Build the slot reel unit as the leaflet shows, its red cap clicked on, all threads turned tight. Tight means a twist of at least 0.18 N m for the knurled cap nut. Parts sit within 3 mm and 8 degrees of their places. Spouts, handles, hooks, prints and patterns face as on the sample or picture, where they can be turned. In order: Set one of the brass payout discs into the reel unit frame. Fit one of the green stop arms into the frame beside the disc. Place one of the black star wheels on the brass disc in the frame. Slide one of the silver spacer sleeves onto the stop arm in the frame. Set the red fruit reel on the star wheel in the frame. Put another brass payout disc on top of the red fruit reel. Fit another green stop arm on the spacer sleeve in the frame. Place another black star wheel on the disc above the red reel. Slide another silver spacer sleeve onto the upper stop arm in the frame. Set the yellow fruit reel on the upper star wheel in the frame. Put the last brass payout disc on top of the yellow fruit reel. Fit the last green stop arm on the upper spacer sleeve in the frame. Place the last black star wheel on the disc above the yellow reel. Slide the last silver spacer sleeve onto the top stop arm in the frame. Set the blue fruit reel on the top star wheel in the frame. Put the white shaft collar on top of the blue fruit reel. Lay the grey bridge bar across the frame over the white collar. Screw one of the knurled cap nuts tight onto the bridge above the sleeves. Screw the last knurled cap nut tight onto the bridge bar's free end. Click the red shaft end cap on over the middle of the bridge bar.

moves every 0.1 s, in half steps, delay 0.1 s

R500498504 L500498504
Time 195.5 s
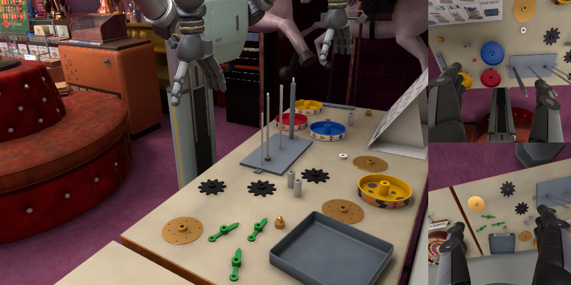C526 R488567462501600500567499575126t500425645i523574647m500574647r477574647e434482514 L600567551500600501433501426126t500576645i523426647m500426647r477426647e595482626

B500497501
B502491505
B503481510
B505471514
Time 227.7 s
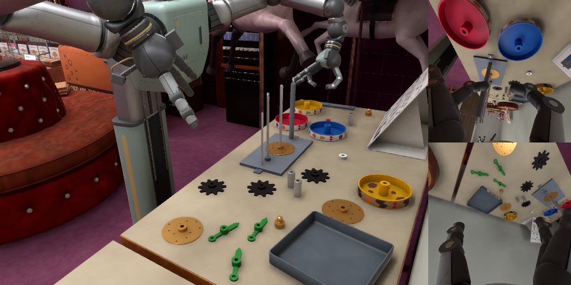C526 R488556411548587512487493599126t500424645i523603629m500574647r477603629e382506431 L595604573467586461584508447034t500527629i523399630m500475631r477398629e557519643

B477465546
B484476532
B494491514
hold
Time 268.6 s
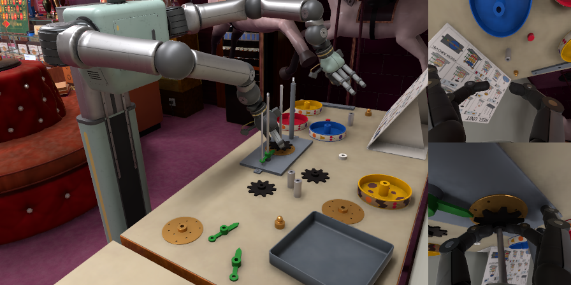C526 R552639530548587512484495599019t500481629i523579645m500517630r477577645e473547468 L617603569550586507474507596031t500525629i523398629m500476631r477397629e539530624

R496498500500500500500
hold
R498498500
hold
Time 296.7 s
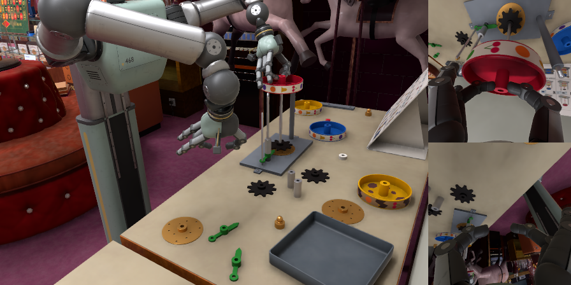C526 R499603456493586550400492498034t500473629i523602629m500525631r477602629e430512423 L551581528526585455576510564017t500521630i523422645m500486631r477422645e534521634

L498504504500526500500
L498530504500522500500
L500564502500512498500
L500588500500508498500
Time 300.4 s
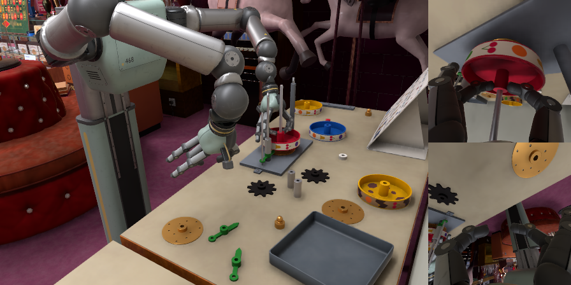C526 R492611445472586542411493456034t500473629i523602629m500525631r477602629e441513430 L551631528514585449590510542020t500522629i523422645m500484631r477422645e534543636

R458538446498424500500e558518549 L498480506t500507500i500487493m500490499r500487493
R454540444498424500500e544534532 L491472517t500509500i500485491m500486498r500483490
R454542446500426500500e527538514 L483468531i500486492m500490499r500484490
R458542450500432500500e514530505 L478468550502500500500t500504500i500487491m500495500r500487491
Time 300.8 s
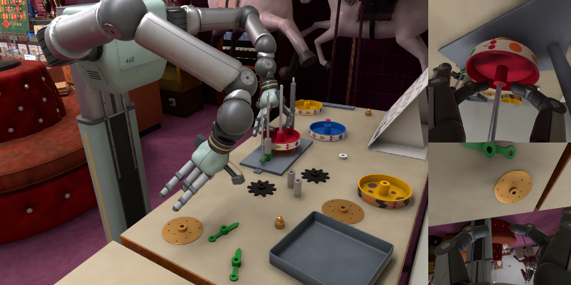C526 R483620433454586521448493415034t500473629i523602629m500525631r477602629e453517439 L550627531514585449590510542037t500528629i523410639m500473630r477409638e533542638

R463540459500442500500e508524501 L474470568t500502500i500490492r500492494
R474542476500462500500e506528499 L481468585500498500500m500501500r500495496
R485542489498480500500e506532499 L486464591500496500500i500497497m500501500
R492534495498492500500 L488462593502496500500i500497498
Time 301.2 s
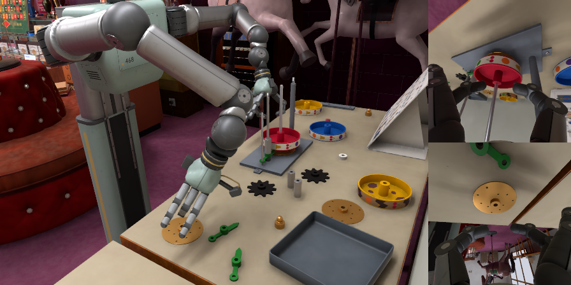C526 R477630425449586503482493402034t500473629i523602629m500525631r477602629e454522439 L546620547514585450590510543042t500531629i523401633m500471630r477399630e523540652

R496522496 L488462591502496498500t500499500i500497498r500499499
R498512498 L488464591502496498500i500496496
L490462592504496500500i500498498
L491462588i500498498
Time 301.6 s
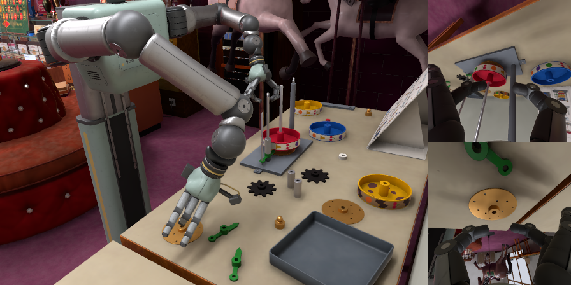C526 R476634424449586502484492402034t500473629i523602629m500525631r477602629e455526439 L544612568517586452588508546041t500530629i523399631m500471630r477398629e503539668

L491466582502498500500i500496497
L492470570502496498500e436508527
L493476556i500498498e452508518
L495482540e469506511
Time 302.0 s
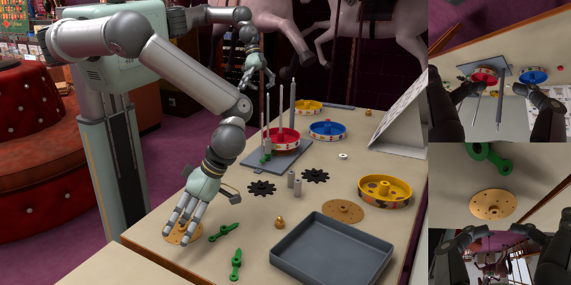C526 R476634424449586502484492402034t500473629i523602629m500525631r477602629e455526439 L543605585518586453587507548041t500530629i523397629m500471630r477398629e486540677

L496488526500498500500
L497494512
hold
hold
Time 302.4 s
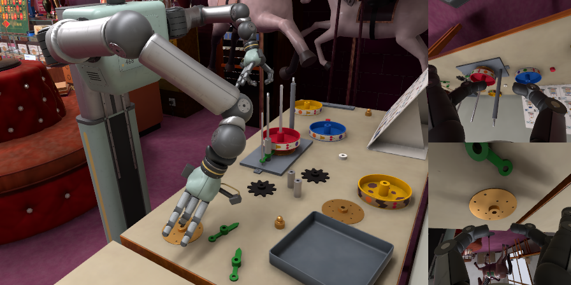C526 R476634424449586502484492402034t500473629i523602629m500525631r477602629e455526439 L542603590519586453587508549041t500530629i523397629m500471630r477397629e479541679

hold
hold
L496498500
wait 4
R490516505
R483532509502498500500
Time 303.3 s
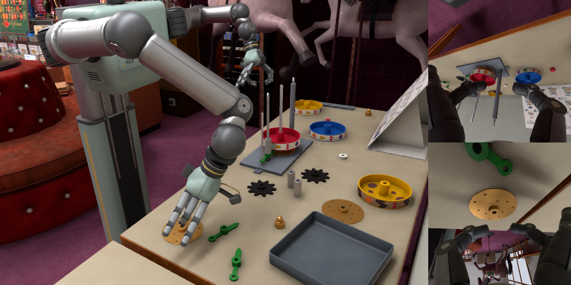C526 R476634424449586502484492402034t500473629i523602629m500525631r477602629e455526439 L542603589519587453587508549041t500530629i523397629m500471630r477397629e479541679

R481542510
R483546511
R488540505
R494528501500500498500
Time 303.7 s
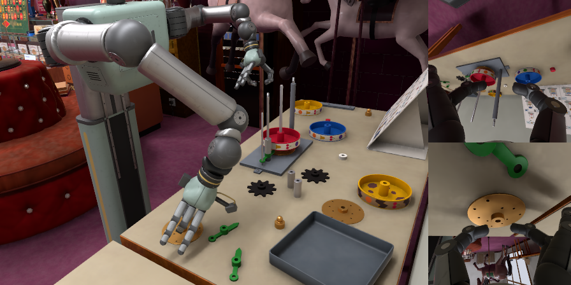C526 R473643426449586502485493401034t500473629i523602629m500525631r477602629e454532437 L542603589519587453587508549041t500530629i523397629m500471630r477397629e479541679

R496514500
Rt500500501
hold
hold
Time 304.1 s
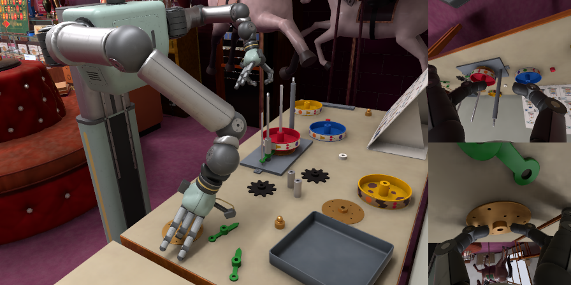C526 R473646427450587502485494401033t500474628i523602629m500525631r477602629e454534437 L542603590519586453587508549041t500530629i523397629m500471630r477397629e479541679

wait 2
R496502500t500500502m500498500
Rt500503501m500494499
R498500500t500503501
Rt500503501m500495500
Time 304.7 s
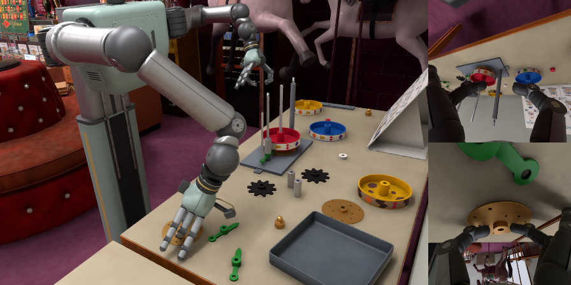C526 R473646426450587502485494401030t500476628i523602629m500523631r477602629e454534437 L542603589519587453587508549041t500530629i523397629m500471630r477397629e480541679

Rt500503501m500500499
Rm500501500
Rt500503500
R496502500
Rt500503500
hold
Rt500502501
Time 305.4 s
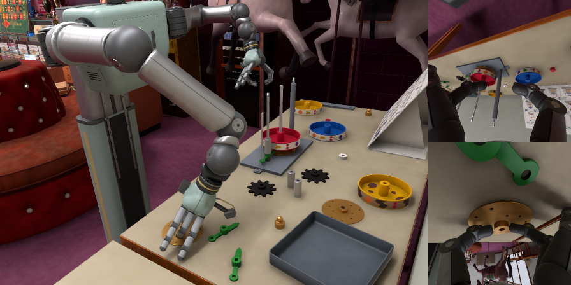C526 R473646426450587502485494401025t500481628i523602629m500523631r477602629e454534437 L542603589519587453587508549041t500530629i523397629m500471630r477397629e479541679

Rt500502501
hold
Rt500502501
hold
Rt500502500
Rt500499499m500495498
Rt500505496i500496503m500484492r500496503
Rt500512492i500494505m500474485r500494505
Rt500515490i500494505m500473482r500494505
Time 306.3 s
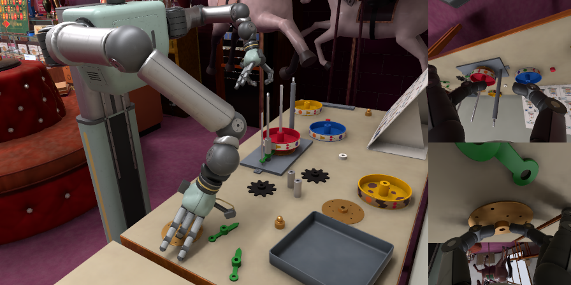C526 R473646426450587502485494401021t500483628i523601630m500522630r477602630e454534437 L542603589519587453587508549041t500530629i523397629m500471630r477397629e479541679

Ri500494505m500474484r500494505
R498490502t500516490i500494505m500473484r500494505
R498476502i500494505r500493505
R501458506500504500500t500514491i500494505m500477488r500493504
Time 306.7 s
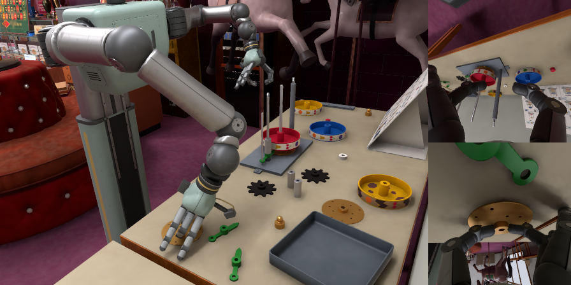C526 R473646426450587502485493401019t500483628i523597634m500520629r477594636e454533437 L542603589519587453587508549041t500530629i523397629m500471630r477397629e479541679

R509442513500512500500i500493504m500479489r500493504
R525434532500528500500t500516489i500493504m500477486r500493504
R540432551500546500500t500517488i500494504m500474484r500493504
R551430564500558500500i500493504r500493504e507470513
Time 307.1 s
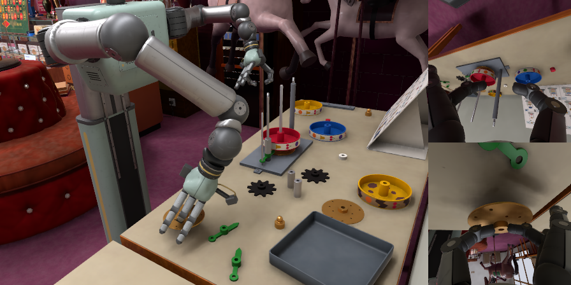C526 R476635430450587507474493404019t500483629i523588640m500520630r477586641e453527437 L542603589519587453587508549041t500530629i523397629m500471630r477397629e479541679

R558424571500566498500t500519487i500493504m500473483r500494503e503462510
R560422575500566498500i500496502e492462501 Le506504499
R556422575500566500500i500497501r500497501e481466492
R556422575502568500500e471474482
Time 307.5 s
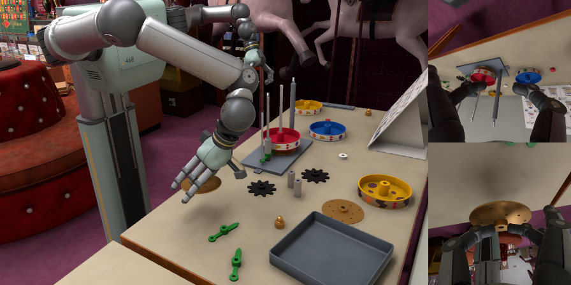C526 R489619446459587528433493426017t500485628i523582644m500519630r477579645e452519437 L542603589518587453587508549041t500530629i523397629m500471630r477397629e479541679

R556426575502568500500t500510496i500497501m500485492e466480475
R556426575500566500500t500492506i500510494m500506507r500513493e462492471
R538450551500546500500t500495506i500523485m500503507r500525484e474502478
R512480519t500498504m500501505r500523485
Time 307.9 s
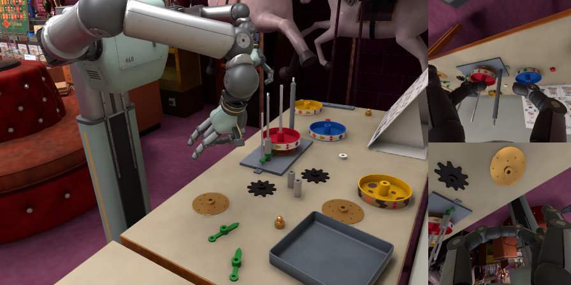C526 R502602464478587544406493468000t500493625i523581644m500506625r477579644e444514432 L542603589519587453587508549041t500530629i523397629m500471630r477397629e479541679

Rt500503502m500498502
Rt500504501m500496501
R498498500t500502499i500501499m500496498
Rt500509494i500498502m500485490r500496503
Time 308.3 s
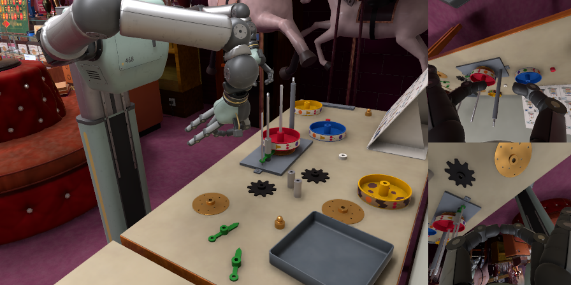C526 R504599466482587546403493476000t500491629i523602630m500507631r477602630e443514431 L542603589519587453587508549041t500530629i523397629m500471630r477397629e480541679

R496498500t500512491i500493506m500480485r500494505
Rt500508495m500487492r500494505
Rt500503498i500493506m500494497r500494505
R496500500500502500500t500500499i500493505m500498499r500494504
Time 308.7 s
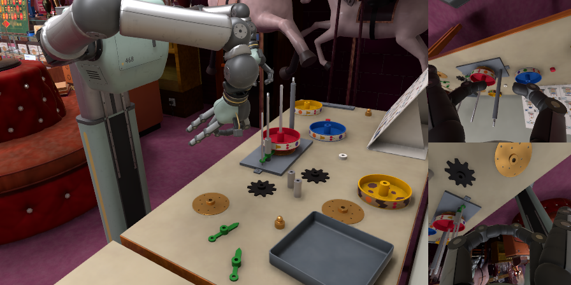C526 R504599466482587546403493476000t500493628i523597634m500505629r477597634e443514431 L542603589519587453587508549041t500530629i523397629m500471630r477397629e479541679

R494504498500510500500t500496500i500497502m500503500r500498501
R488512495500518500500t500487502i500505496m500513501r500505496
R483520491500532500500t500481502i500509493m500520501r500510492
R479528488500546500500t500483502i500509493m500518501
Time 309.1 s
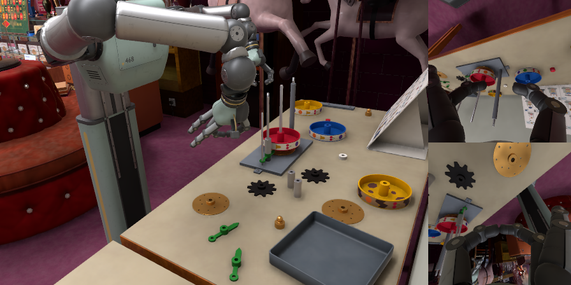C526 R503600466485587547402492482002t500489628i523593637m500509630r477594636e440516428 L542603590519587453587508549041t500530629i523397629m500471630r477397629e479541679

R473536484500556498500i500506495
R469540483500566498500m500504500
R469544483500572500500t500498500
R469544483500572500500t500500499
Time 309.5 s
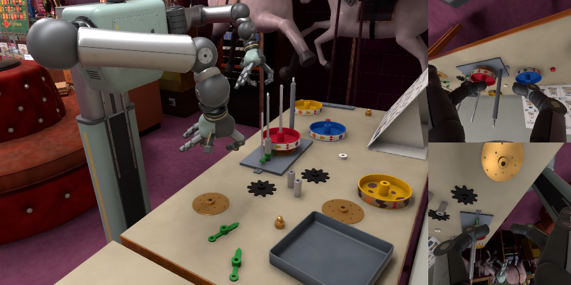C526 R499608463506587549403493524035t500473630i523602630m500526631r477602630e421528416 L542603589519587453587508549041t500530629i523397629m500471630r477397629e479541679

R469546485500574500500e408540476
R469546485500574500500m500499500
R469544485500572498500t500501500
R471546486498572498500
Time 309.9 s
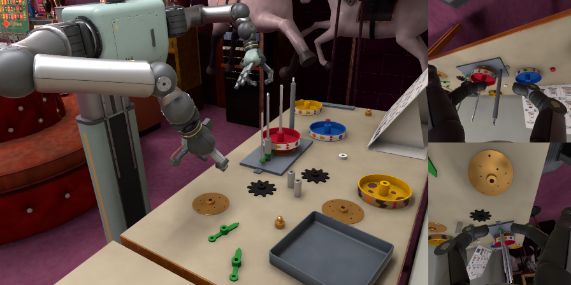C526 R494618459531587539431493572035t500473629i523603629m500526631r477602629e401537410 L542603589519587453587508549041t500530629i523397629m500471630r477397629e479540679

R473544488498568500500
R477540488500558500500
R485544493500540500500
R490544495500520500500e502518502
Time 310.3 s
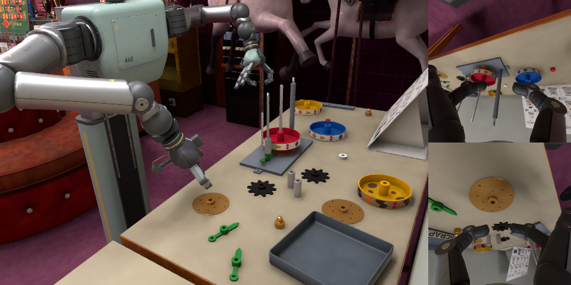C526 R489628456547587519474493596033t500474629i523603629m500525631r477602629e390544410 L542603589519587453587508549041t500530629i523397629m500471630r477397629e480540679

R494536498500508500500e506514502
R496524500e504506500
R496512502e504502500
R498502500e502502500
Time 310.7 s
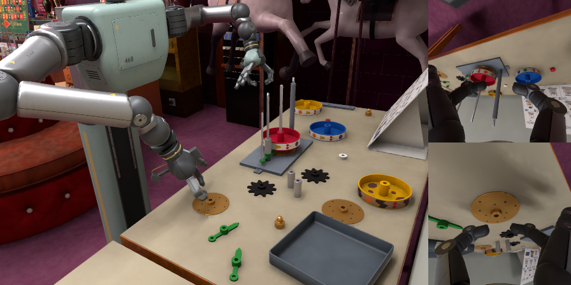C526 R488636455548587514484493598033t500474629i523603629m500525631r477602629e391547410 L542603589519587453587508549041t500530629i523397629m500471630r477397629e480541679

hold
hold
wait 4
R500500500
hold
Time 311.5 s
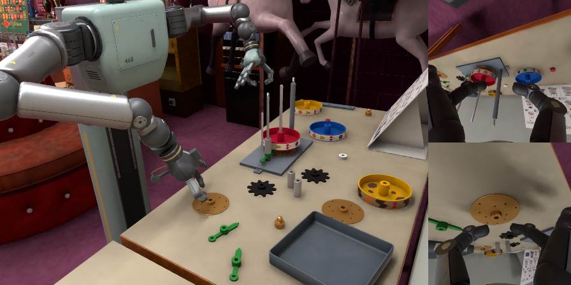C526 R488636455548587514484493598033t500474629i523603629m500525631r477602629e391547410 L542603589519587453587508549041t500530629i523397629m500471630r477397629e480541679

R500498502
hold
hold
hold
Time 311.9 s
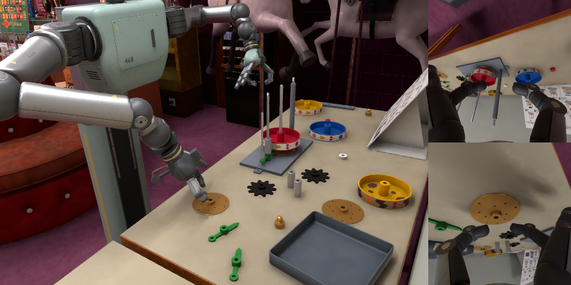C526 R488636455548587514484493598033t500474629i523603629m500525631r477602629e391547410 L542603589519587453587508549041t500530629i523397629m500471630r477397629e480541679

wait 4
R502490498
R508482499
R514478499
R516480497
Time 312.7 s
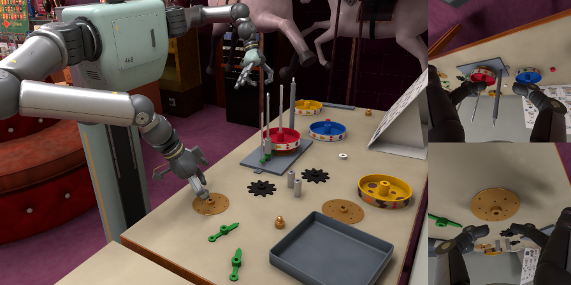C526 R490634455548586514484493598033t500474629i523603629m500525631r477602629e392547410 L542603589519587453587508549041t500530629i523397629m500471630r477397629e480541679

R510498497
R504516498
R498520500
R498516500
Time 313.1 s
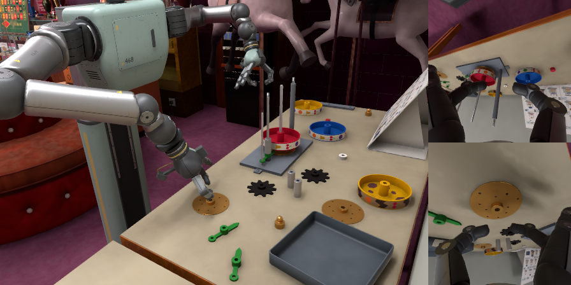C526 R492635454548587514484493598033t500474629i523603629m500525631r477602629e394547410 L542603589519587453587508549041t500530629i523397629m500471630r477397629e480541679

hold
hold
hold
R498498500500490498500
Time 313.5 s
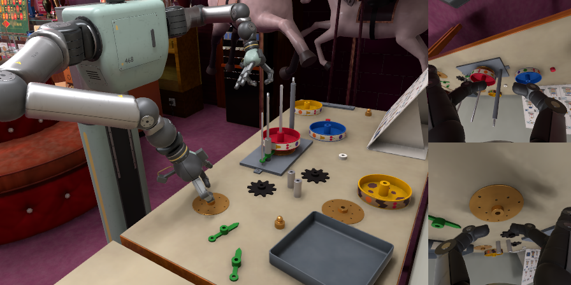C526 R492636454548587514484493598033t500474629i523603629m500525631r477602629e395548411 L542603589519587453587508549041t500530629i523397629m500471630r477397629e480541679

R498498498500478498500
R498500496500466500500
R500498494500456500500
R500498496500444500500
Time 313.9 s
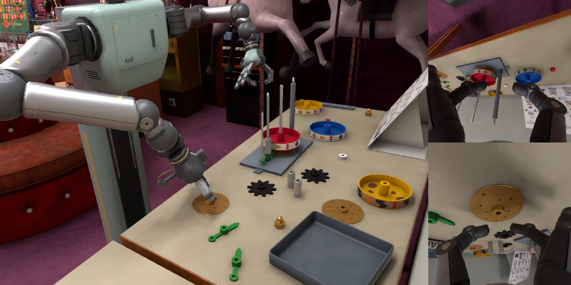C526 R492636454545586523465493593033t500474629i523603629m500525631r477602629e394547411 L542603589519587453587508549041t500530629i523397629m500471630r477397629e480541679

R502498496500434500500e538484501
R502498494500430500500
R502498494500428500500
R502498496500430500500
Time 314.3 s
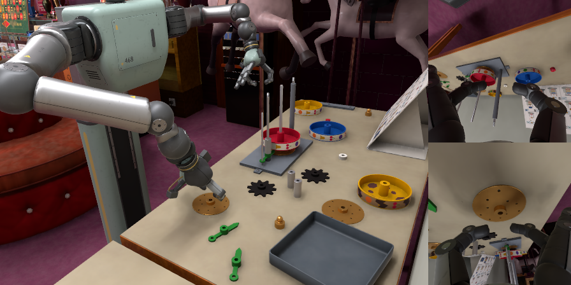C526 R492636453528587541424494565033t500474629i523603629m500525631r477602629e402544411 L542603589519587453587508549041t500530629i523397629m500471630r477397629e480541679

R504496496500430500500e589470519
R502498498500434500500
R504496498500434500500
R502498498500434500500
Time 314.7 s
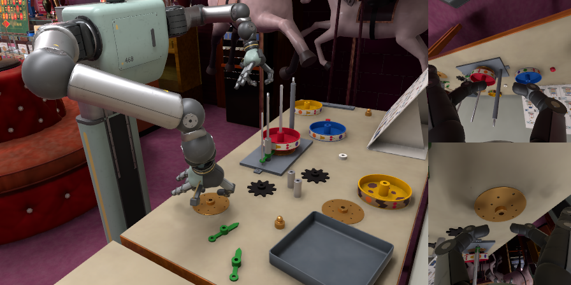C526 R493636453504586550402494518033t500474629i523603629m500525631r477602629e419539415 L542603589519587454587508549041t500530629i523397629m500471630r477397629e480540679

R504496498500436500500
R504496498498436500500
R502496498498438500500
R500498500500444500500e576494556
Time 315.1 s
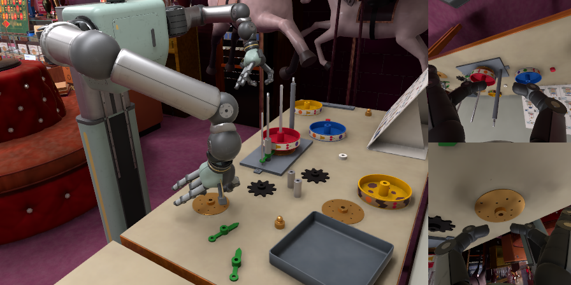C526 R493636452479587545405494469033t500474629i523603629m500525631r477602629e440533425 L542603589519587454587508549041t500530629i523397629m500471630r477397629e479540679

R500498500500454500500
R498500500500468500500
R500496498500478500500
hold
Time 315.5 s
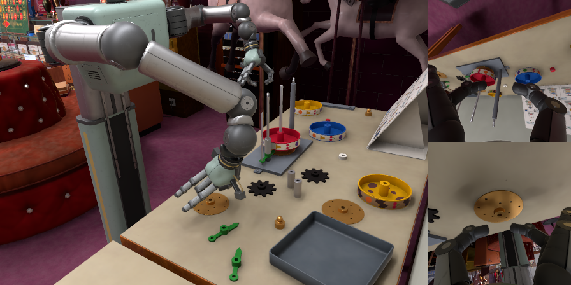C526 R493636452466587537419494442033t500474629i523603629m500525631r477602629e452531435 L542603590519587453587508549041t500530629i523397629m500471630r477397629e479541679

hold
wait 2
R496500502
R494502501
hold
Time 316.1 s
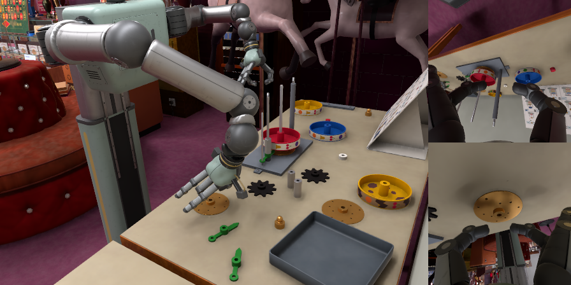C526 R493636452465586536420493440033t500474629i523603629m500525631r477602629e454531437 L542603589519587453587508549041t500530629i523397629m500471630r477397629e479541679

hold
hold
R492510505
R487524511500498500500
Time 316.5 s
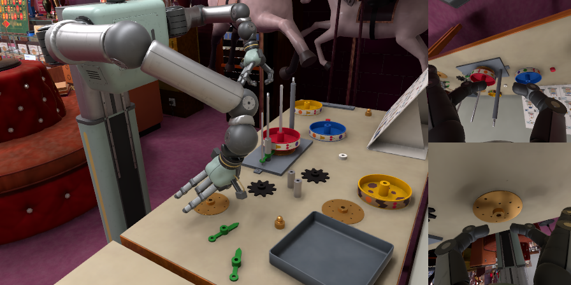C526 R493637452465587536420493440033t500474629i523603629m500525631r477602629e454531437 L542603589519587453587508549041t500530629i523397629m500471630r477397629e479541679

R485534511
R487538511e500536498
R491532507e500540498
R494524501e502526504
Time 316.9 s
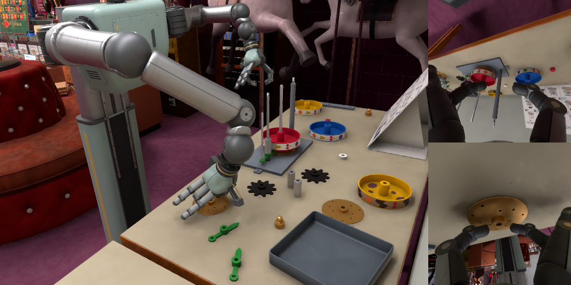C526 R491644455465586536421493439033t500474629i523603629m500525631r477602629e453536436 L542603589519587453587508549041t500530629i523397629m500471630r477397629e479541679

R496512500
hold
R496504500
Rt500499502
Rt500498502
hold
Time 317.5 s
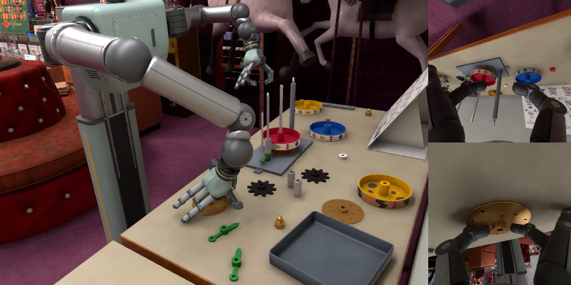C526 R491646455466587536421494439032t500475628i523603629m500525631r477602629e453539436 L542603589519587453587508549041t500530629i523397629m500471630r477397629e480540679

hold
R496502500t500501502m500496500
R496500500t500503501m500495500
Rt500504501m500495500
Rm500495500
Rt500503501m500499500
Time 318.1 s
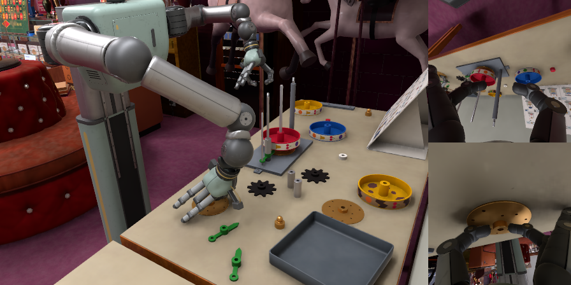C526 R491646455465587536421494439027t500477628i523603629m500521631r477602629e453539436 L542603589519587453587508549041t500530629i523397629m500471630r477397629e480541679

hold
Rt500503500m500500499
Rt500503500
Rt500503500
Rt500503501
hold
